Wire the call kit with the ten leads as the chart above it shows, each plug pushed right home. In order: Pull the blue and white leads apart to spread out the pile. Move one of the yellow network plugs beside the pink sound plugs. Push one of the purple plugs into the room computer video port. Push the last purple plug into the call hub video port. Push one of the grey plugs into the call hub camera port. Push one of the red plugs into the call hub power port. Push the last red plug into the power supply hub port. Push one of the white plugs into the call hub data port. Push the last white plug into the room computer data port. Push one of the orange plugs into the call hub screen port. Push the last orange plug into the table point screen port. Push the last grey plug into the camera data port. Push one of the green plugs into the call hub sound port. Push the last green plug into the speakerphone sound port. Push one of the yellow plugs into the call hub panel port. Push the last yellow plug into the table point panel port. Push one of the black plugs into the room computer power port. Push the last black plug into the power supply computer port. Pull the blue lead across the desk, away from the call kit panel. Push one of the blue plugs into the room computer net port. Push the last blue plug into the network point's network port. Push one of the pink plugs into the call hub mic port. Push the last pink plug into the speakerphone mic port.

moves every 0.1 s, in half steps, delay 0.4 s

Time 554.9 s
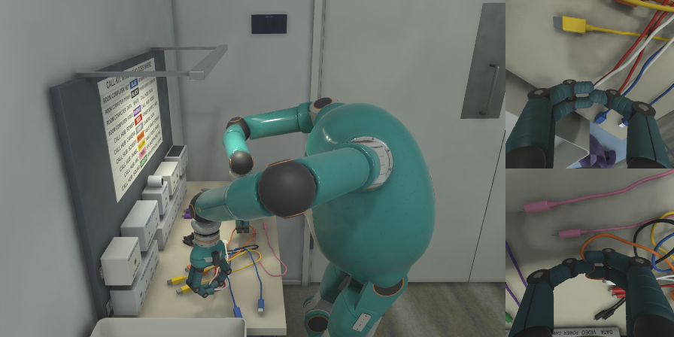C522 R488663522501600501499501400000t500497625i512501627m488503628e483600596 L470660444500600500579500562000t500508629i512497630m488498630e511566394

R490460496 L498482460
R492460496 L498480460
R492462496 L498478462
R492466496 L498476464
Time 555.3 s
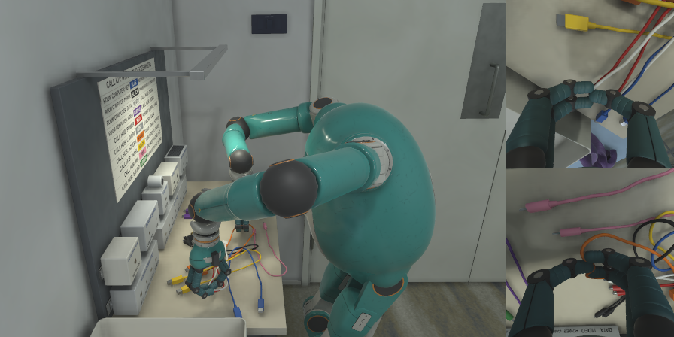C522 R488661522501600501499501400000t500497625i512501627m488503628e483600595 L469659442500600500579500562000t500508629i512497630m488498630e511565393

R494478498 L498474464
L498476468
L498486480
hold
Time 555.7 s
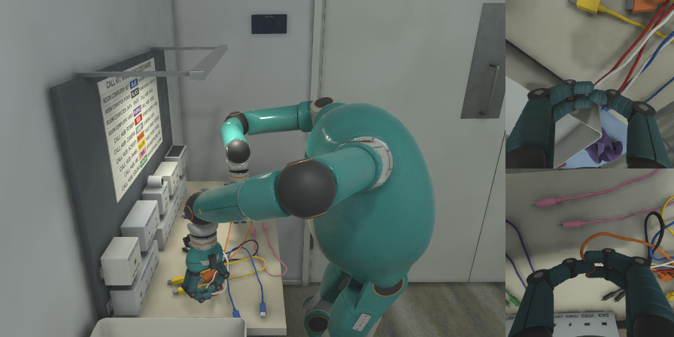C522 R486653521501600501499501400000t500497625i512501627m488503628e482595595 L469654434500600500579500562000t500508629i512497630m488498630e518564389

L500500500
hold
hold
hold
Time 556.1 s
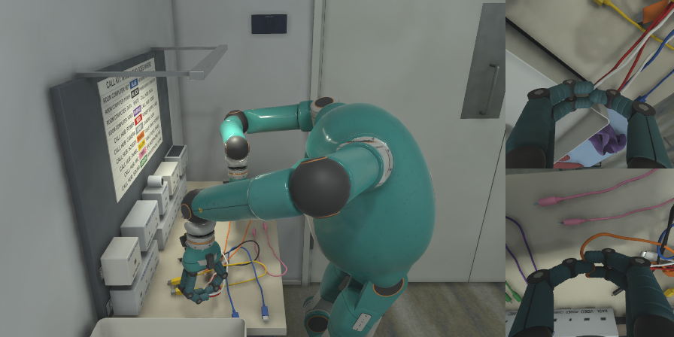C522 R485651521501600501499501400000t500497625i512501627m488503628e482593595 L469650429500600500579500561000t500508629i512497630m488498630e523562387

R506502516 L500482500
R514504530 L500470500
R516504538 L500476500
R514504540
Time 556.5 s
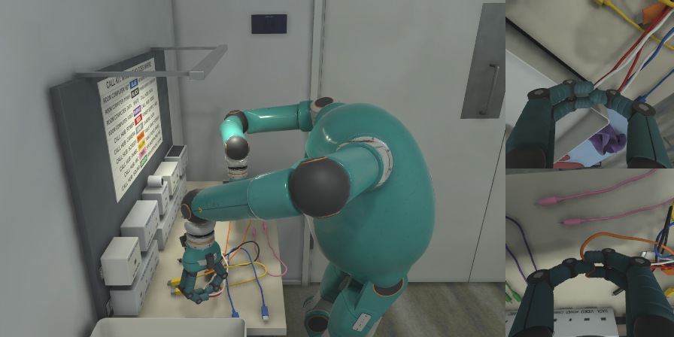C522 R485651521501600501499501400000t500497625i512501627m488503628e482593595 L469650429500600500579500562000t500508629i512497630m488498630e523562387

R510504540 L500498498
R508506540
R508506542
R508504542
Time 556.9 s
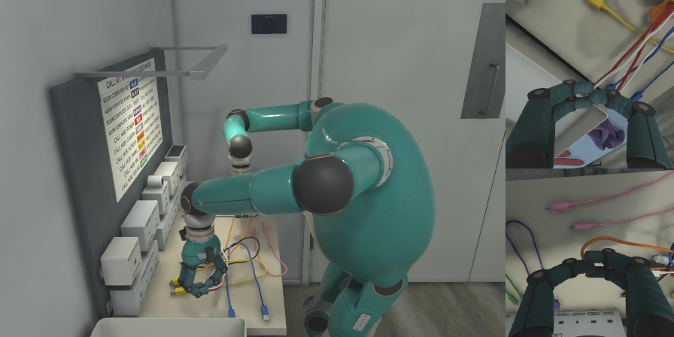C522 R488652527501600501499501400000t500497625i512501627m488503628e483594600 L469646429500600500579500561000t500508629i512497630m488498630e524561387

R506504542
R504506542
R502506540
R502504536
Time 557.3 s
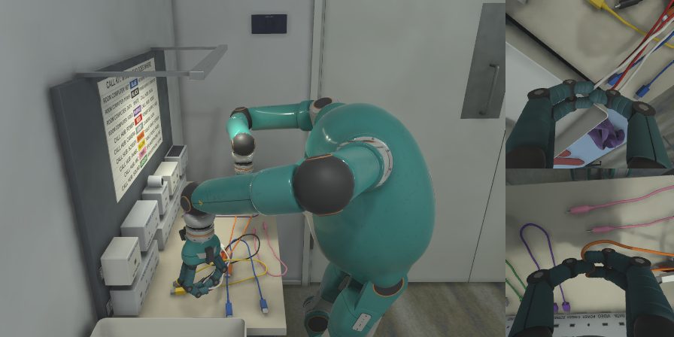C522 R490653535500600501499501400000t500497625i512501627m488503628e486594608 L469646429500600500579500561000t500508629i512497630m488498630e524561387

R502502522
hold
hold
hold
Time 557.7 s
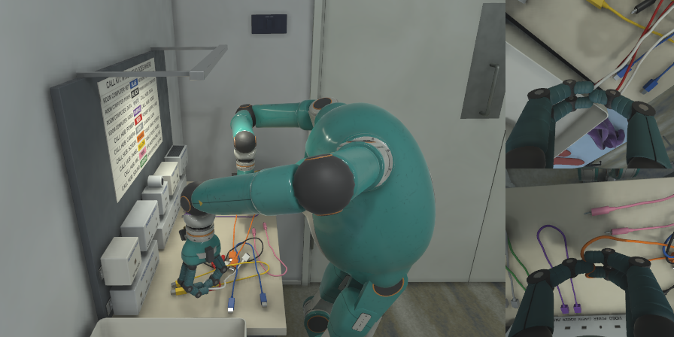C522 R491654544501600501499501400000t500497625i512501627m488503627e491593617 L469646429500600500579500561000t500508629i512497630m488498630e524561387

hold
hold
hold
hold
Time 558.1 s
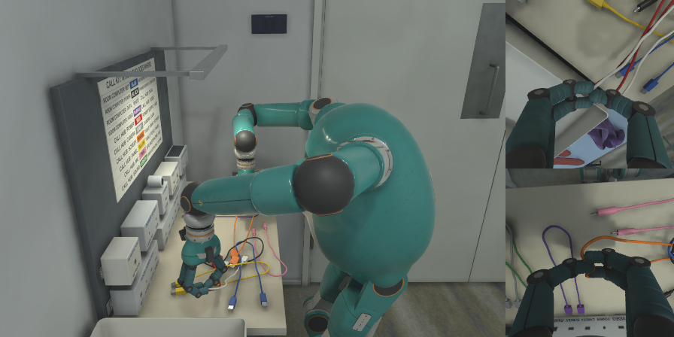C522 R491654546501600501499501400000t500497625i512501627m488503627e493593620 L469646429500600500579500561000t500508629i512497630m488498630e524561387

hold
hold
R498502516 L494488500
R498504534 L488478500
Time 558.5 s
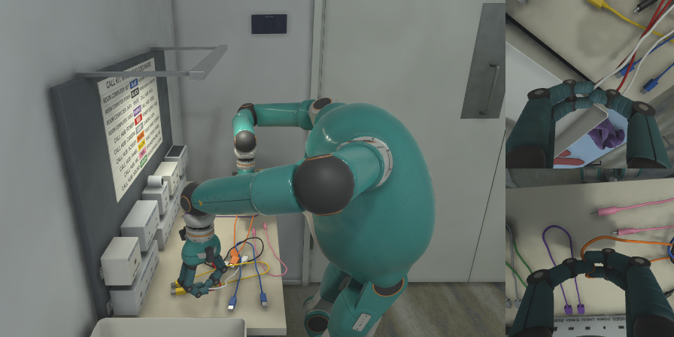C522 R491654546501600501499501400000t500497625i512501627m488503627e493593620 L469646429500600500579500561000t500508629i512497630m488498630e524561387

R498504544 L490482502
R496502544
R496502544
R496504544
